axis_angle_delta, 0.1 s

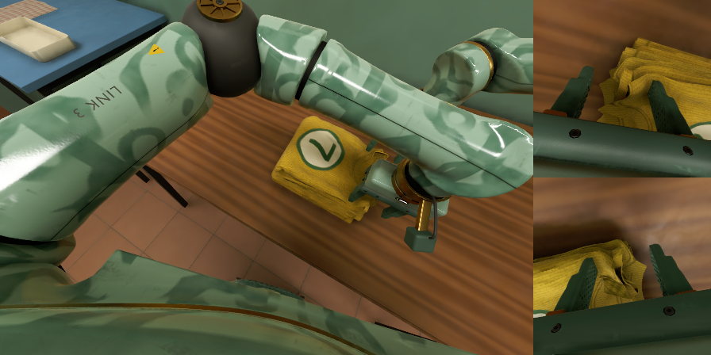R 539 -197 53, -3 8 -100, -26 -96 -7, 60. L 387 -159 54, 12 5 -99, 25 96 8, 62. Base. Head 14 60. Camera 190 16 424, 48 12 -87, 24 -97 0

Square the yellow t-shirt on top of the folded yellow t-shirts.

right position: 0.0 -0.1 1.4; rotation: -0.87 0.49 0.00 0.8
left position: -0.1 -0.2 1.3; rotation: -0.99 0.11 0.00 0.8
base: 0.0 0.0 0.0
head: -0.2 0.0
